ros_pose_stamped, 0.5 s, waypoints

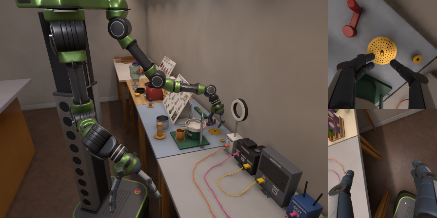R 461 -519 200, 36 -36 -86, -89 -42 -19, 126, tips 0 -75 146, 12 74 147, -12 74 147. L 688 301 63, 0 0 -100, 88 -47 0, 34, tips 0 26 146, 12 -25 147, -12 -25 146. Base. Camera 679 -938 745, -25 87 -43, 96 27 0
right_pose: {position: {x: 0.4605, y: -0.5186, z: 0.2001}, orientation: {x: 0.803, y: -0.535, z: 0.258, w: 0.055}}
right_gripper: {position: 0.1261}
right_thumb: {thumb_x: 0.0000, thumb_y: -0.0749, thumb_z: 0.1456}
right_index: {index_x: 0.0115, index_y: 0.0737, index_z: 0.1467}
right_middle: {middle_x: -0.0115, middle_y: 0.0736, middle_z: 0.1467}
left_pose: {position: {x: 0.6879, y: 0.3008, z: 0.0628}, orientation: {x: -0.858, y: -0.514, z: 0.000, w: 0.000}}
left_gripper: {position: 0.0336}
left_thumb: {thumb_x: 0.0000, thumb_y: 0.0259, thumb_z: 0.1457}
left_index: {index_x: 0.0115, index_y: -0.0246, index_z: 0.1467}
left_middle: {middle_x: -0.0115, middle_y: -0.0251, middle_z: 0.1465}
base: {forward: 0.0000, left: 0.0000, turn_left: 0.000}

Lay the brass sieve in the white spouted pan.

right_pose: {position: {x: 0.4607, y: -0.5186, z: 0.2000}, orientation: {x: 0.803, y: -0.535, z: 0.258, w: 0.054}}
left_pose: {position: {x: 0.6871, y: 0.3018, z: 0.0440}, orientation: {x: -0.858, y: -0.514, z: 0.000, w: 0.000}}
left_gripper: {position: 0.0241}
left_thumb: {thumb_x: 0.0000, thumb_y: 0.0209, thumb_z: 0.1457}
left_index: {index_x: 0.0115, index_y: -0.0196, index_z: 0.1467}
left_middle: {middle_x: -0.0115, middle_y: -0.0201, middle_z: 0.1465}
base: {forward: 0.0000, left: -0.0001, turn_left: 0.000}
